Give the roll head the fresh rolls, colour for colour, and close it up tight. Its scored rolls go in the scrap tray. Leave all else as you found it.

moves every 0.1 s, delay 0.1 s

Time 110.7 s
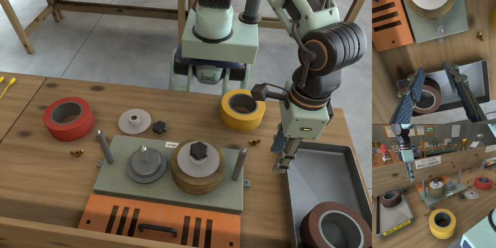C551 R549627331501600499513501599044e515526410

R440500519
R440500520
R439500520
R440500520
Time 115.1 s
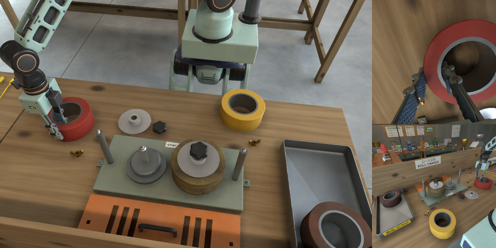C551 R401670381500600500516500599031e453554436

hold
hold
R500492500
R501483500
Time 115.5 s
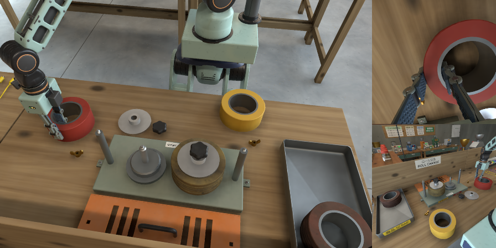C551 R401670381500600499516501599030e453553436

R501467500
R502453499502500500500
R504446497
R508445495
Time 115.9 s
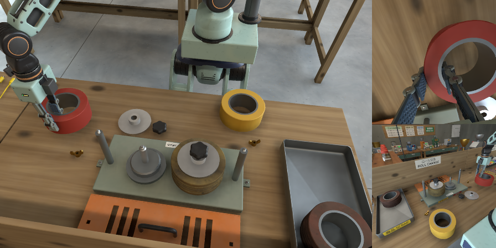C551 R402653380500600499516501599030e458545439

R513446493
R517447490
R522451486
R527456483
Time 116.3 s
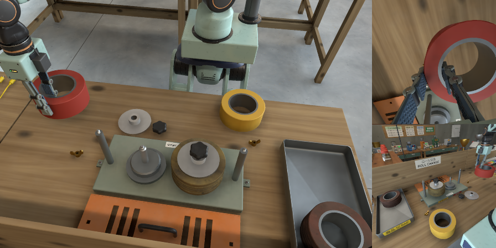C551 R409631376500600499516501599030e466535439

R533463480
R538469477
R542476474
R542482473
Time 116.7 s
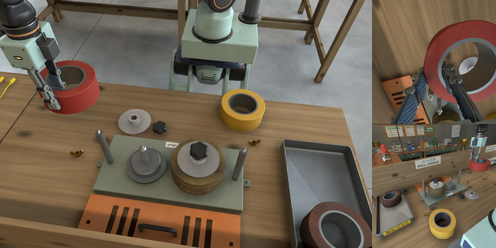C551 R424618366500600499516501599030e475528436

R544488472e513496489
R545493472e512498487
R545495472
R546496471
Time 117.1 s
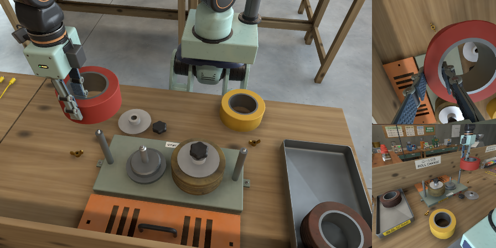C551 R444615353500600499516501599030e481526431

R545498472
R544501473502499499500
R541509475
R536517478
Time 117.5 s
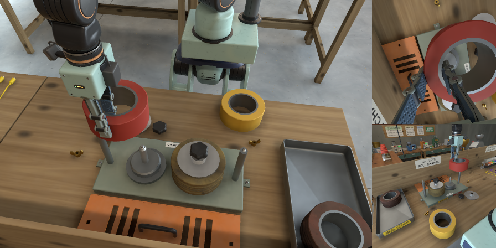C551 R462618340500600500515500599030e487527423

R526523484
R517525490
R507522496
R502515500
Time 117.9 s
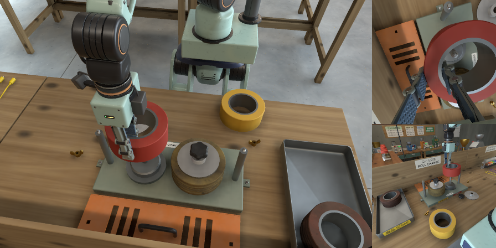C551 R471629335500600499515501599030e487531418

R500506501
R500500501
hold
hold
hold
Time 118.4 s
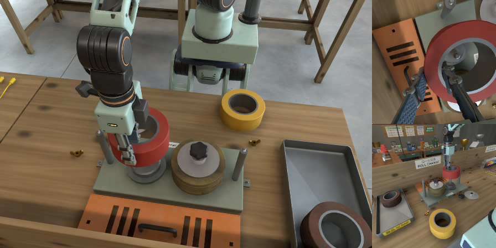C551 R471632335500600499515501599030e487532417

hold
R501496501
R501496502502500500500
hold
R500497501
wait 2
R501508501
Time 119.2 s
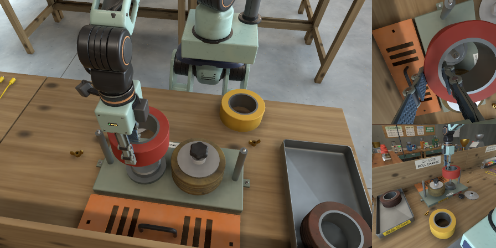C551 R471631335500600500515500599030e487531417

R502519501
R502527501
R501527500
R500528501
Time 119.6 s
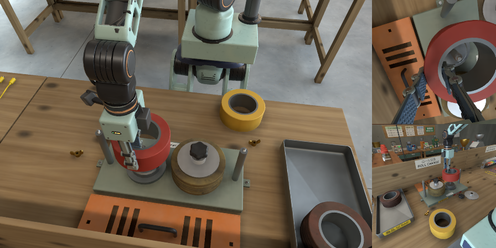C551 R471641335500600499515501599030e485535414

R500527501
R500521501
R501516501
R500512501
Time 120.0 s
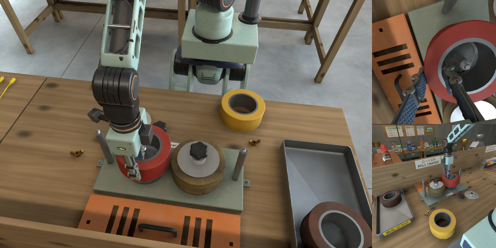C551 R471653335500600499515501599030e483539411

R500510501
R500508501
R501508501
R501509501
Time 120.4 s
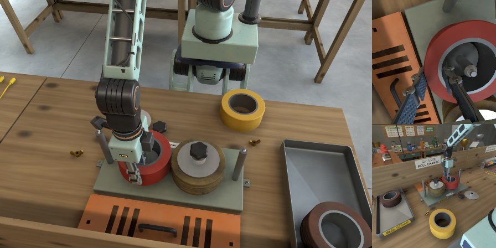C551 R471659335500600500515500599030e483542409

R500508501
R501505501
hold
R501504501
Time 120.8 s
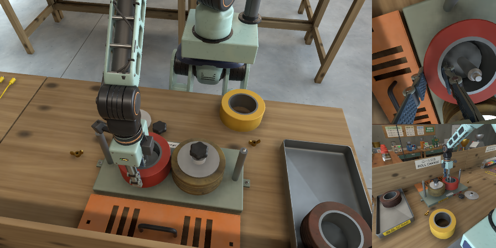C551 R471661335500600500515500599030e482543408

hold
R500498500502500500500
hold
hold
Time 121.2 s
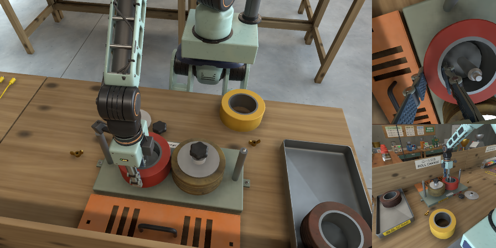C551 R471661335500600501515499599030e482543408

hold
R500497500
hold
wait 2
R500497500502500500514
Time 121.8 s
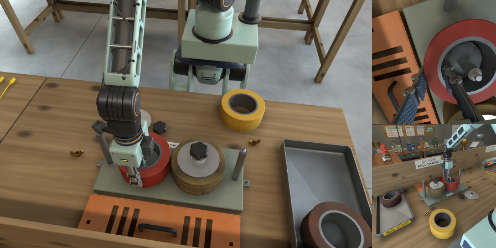C551 R471661335500600501515499599030e482543408

R500500501500500500500
hold
R500502501
hold
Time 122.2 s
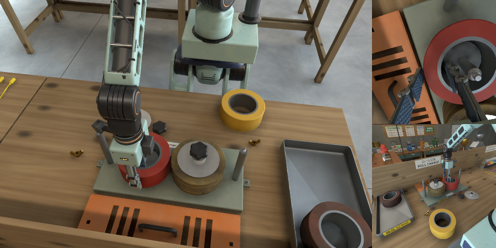C551 R471660335500600500515500599045e482543408

R501494501500500500500
R501483501
R501467501
R501452501
